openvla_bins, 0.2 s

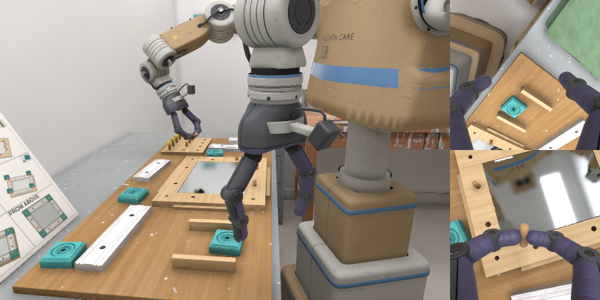R -90 -36 952, 51 86 3, -44 29 -85, 4, tips 0 -12 130, 0 9 131. L 59 84 399, 3 95 31, -84 19 -51, 80, tips 0 48 146, 0 -48 146. Base. Camera 374, -3 -95 -30

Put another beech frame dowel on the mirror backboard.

129 127 131 123 156 128 0 128 128 128 128 128 128 128 128 128 128 128 128 162 128 128 128 128 128 128 128 128 128
